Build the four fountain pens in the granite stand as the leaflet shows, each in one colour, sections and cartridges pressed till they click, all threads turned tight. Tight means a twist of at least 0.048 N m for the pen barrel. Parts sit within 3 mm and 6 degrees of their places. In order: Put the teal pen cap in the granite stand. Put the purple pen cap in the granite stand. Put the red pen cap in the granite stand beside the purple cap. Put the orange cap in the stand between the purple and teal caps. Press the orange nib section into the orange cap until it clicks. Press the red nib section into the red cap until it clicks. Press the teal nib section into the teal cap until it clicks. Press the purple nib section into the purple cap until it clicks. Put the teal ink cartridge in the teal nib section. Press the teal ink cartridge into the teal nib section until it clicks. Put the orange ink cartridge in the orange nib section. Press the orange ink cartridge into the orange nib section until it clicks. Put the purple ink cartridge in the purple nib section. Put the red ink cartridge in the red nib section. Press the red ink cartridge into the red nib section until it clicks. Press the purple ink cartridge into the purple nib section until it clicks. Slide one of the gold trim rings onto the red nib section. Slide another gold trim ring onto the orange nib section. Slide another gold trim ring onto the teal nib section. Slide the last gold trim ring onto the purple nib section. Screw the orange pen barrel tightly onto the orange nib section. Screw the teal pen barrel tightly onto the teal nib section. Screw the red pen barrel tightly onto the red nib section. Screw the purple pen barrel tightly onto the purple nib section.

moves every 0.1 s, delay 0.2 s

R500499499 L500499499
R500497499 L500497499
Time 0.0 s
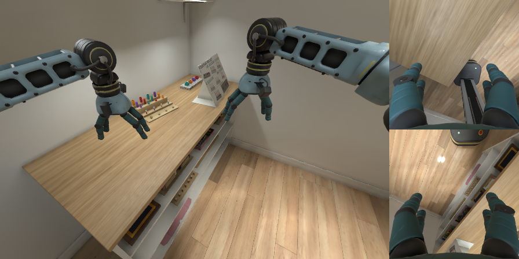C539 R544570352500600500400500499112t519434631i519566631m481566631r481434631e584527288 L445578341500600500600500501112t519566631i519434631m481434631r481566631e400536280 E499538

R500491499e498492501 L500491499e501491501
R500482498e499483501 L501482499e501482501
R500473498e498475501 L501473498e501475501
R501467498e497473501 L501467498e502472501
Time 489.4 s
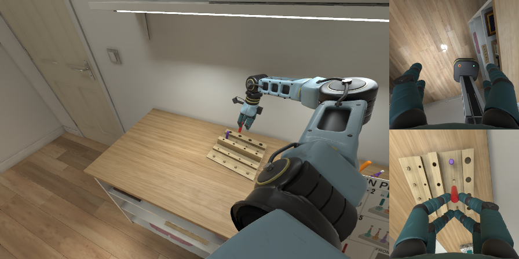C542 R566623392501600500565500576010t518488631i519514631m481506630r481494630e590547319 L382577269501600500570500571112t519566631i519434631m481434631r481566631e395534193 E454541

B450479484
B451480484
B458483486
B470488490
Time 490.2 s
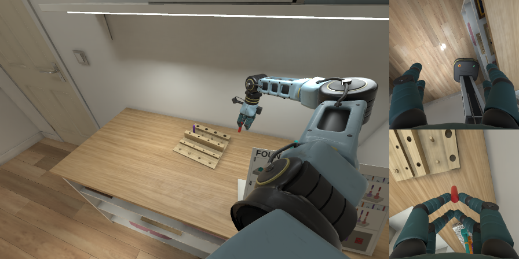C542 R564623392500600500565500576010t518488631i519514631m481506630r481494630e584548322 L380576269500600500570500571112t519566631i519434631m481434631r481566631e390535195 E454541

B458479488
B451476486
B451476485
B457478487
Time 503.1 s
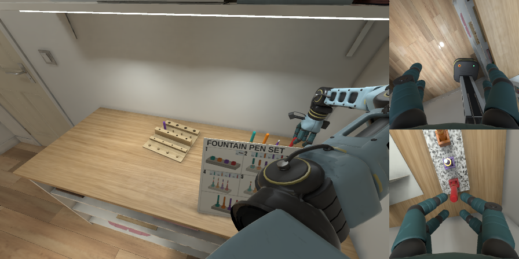C542 R621625368500600500546500589022t518481631i519519631m481518631r481482631e598540301 L381576270500600500570500571112t519566631i519434631m481434631r481566631e391534195 E454541

R500501498i500496500
R500500498t500504500i500496500m500496500r500504500
Rt500504500i500496500m500496500r500504500
Ri500496500r500504500
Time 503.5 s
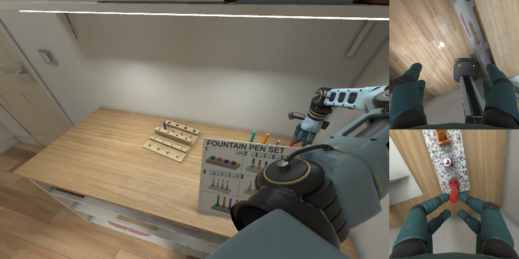C542 R621625368500600500546500589013t518485631i519515631m481515631r481486631e598540301 L381576270500600500570500571112t519566631i519434631m481434631r481566631e391534195 E454541

Rt500499500i500501500m500496500r500504500
Rm500496500r500504500
Rr500504501
R499499498501503500500m500496500r500504500
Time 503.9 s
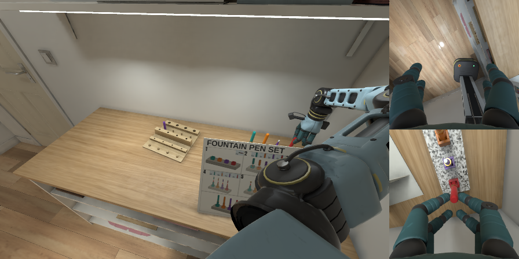C542 R621625368500600500546500589013t518486631i519515631m481510631r481490631e598540301 L381576270500600500570500571112t519566631i519434631m481434631r481566631e391534195 E454541

R497500496500523500500m500496500r500504500
R495500493500547500500
R492500492500564500500t500502500i500497499m500498499r500503499
R491499493500570500500t500505498i500492497m500493496r500508496
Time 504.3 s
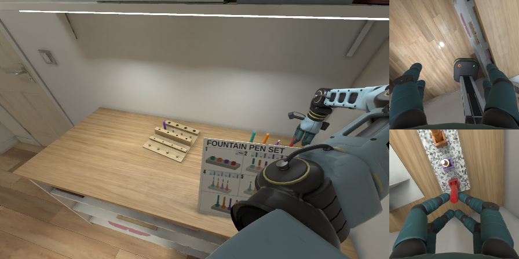C542 R620626367500600500565500576014t518485631i519515631m481507631r481493631e598538301 L381576270500600500570500571112t519566631i519434631m481434631r481566631e391534195 E454541

R489499495500572500500t500504500i500495500m500497500r500503500
R489499497500572500500t501501500i500499500m500498500r500503499
R489499499500572500500t501503499i500494498m500493498r500507497
R489499501500572500500t500507497i500489495m500488494r500512494
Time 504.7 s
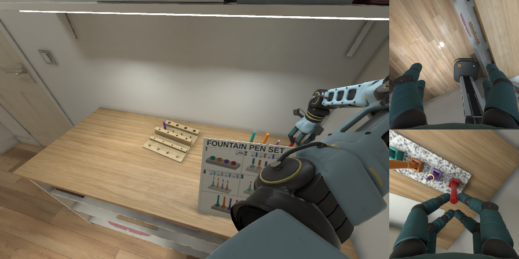C542 R617626365500600500600500501011t518487631i519514631m481507631r481494632e595533302 L381576270500600500570500571112t519566631i519434631m481434631r481566631e391534195 E454541

R490499504500572500500t500507497
R491499506500573500500t500507497i500489496r500513494
R493499508500573500500
R495499509501572500500m500489495
